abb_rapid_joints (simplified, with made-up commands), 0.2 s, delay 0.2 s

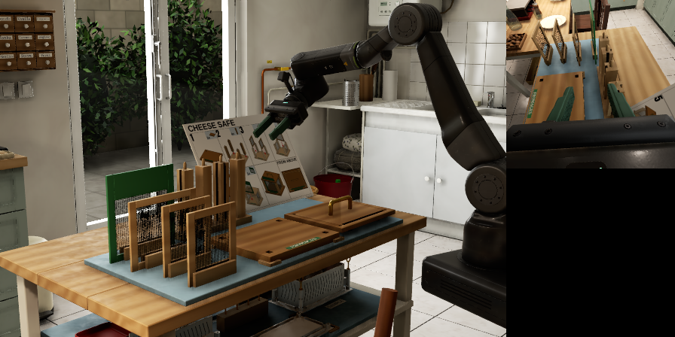R joints -18 39 61 59 82 83, 562 329 259, -22 82 -52, 97 26 0, 50. Torso joints 460. Base. Camera -988 1237 535, 85 -48 -20, -49 -87 0
MoveAbsJ [-18.1,39.2,61.0,59.3,82.2,82.9], v10, fine, tool0;
g_MoveTo 49.9;
Set_torso [460.1];
Set_base [0.0,0.0,0.0];

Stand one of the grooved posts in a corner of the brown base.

MoveAbsJ [-19.8,48.6,52.6,56.1,81.2,82.0], v200, fine, tool0;
g_MoveTo 49.7;
Set_base [-0.1,0.0,0.0];
